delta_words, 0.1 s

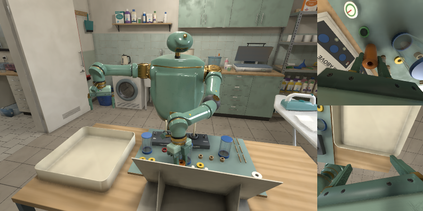R -325 387 874, -1 100 -1, -98 -1 -21, 110. L 103 549 577, 11 98 -14, 79 0 62, 37. Base. Camera 1479, 0 40 92, 100 0 0

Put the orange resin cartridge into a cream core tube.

R right 0 L up 28 tipaway 0 close 6 B500500500
